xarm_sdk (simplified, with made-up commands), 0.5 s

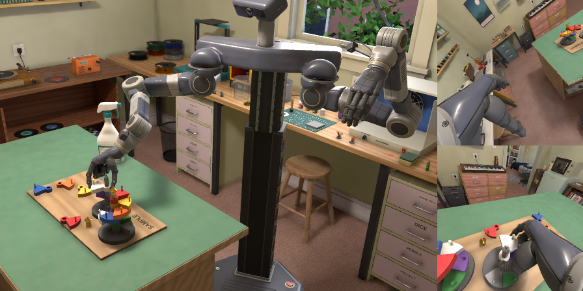R 476 -445 111, 44 11 -89, 25 -97 0, 40, tips 16 10 124, 15 85 125, 6 45 62, -10 43 56, -22 41 51. L 372 339 438, 2 -5 -100, -92 38 -4, 96, tips 15 12 123, 21 -106 124, 4 -106 125, -13 -107 122, -28 -104 102. Base. Camera 1634 304 885, -87 -25 -42, -29 96 3
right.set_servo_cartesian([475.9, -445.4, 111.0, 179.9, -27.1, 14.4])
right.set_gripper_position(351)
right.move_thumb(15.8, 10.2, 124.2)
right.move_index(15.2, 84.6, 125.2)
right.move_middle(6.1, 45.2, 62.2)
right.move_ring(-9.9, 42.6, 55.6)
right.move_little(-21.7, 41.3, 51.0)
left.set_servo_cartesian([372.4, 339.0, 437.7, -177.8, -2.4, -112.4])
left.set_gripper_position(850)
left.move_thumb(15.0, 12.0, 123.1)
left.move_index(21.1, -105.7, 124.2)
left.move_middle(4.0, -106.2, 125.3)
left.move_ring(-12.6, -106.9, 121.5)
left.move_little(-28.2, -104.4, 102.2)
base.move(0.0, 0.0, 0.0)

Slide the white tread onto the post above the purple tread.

right.set_servo_cartesian([475.8, -445.4, 84.1, 179.9, -27.1, 14.4])
right.set_gripper_position(227)
right.move_thumb(15.8, 11.2, 124.2)
right.move_index(15.1, 83.6, 125.2)
right.move_middle(6.1, 44.5, 62.7)
right.move_ring(-10.1, 42.5, 55.6)
right.move_little(-21.0, 40.5, 51.7)
left.set_servo_cartesian([372.4, 339.2, 437.1, -177.8, -2.4, -112.3])
base.move(-0.1, 0.1, 0.0)
